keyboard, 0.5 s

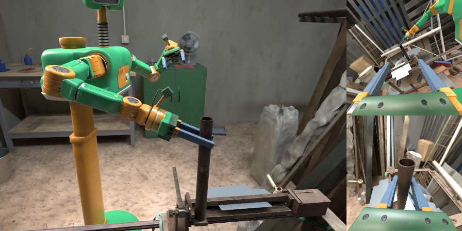R 102 277 535, 94 33 -12, -11 -3 -99, 34. L 8 147 1030, 7 28 -96, -93 37 4, 80. Camera 554, 1 36 93, 100 -2 0

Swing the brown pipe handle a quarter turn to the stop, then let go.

R> a10 f6 w92 k20 q1 l3 x34 L> d2 s1
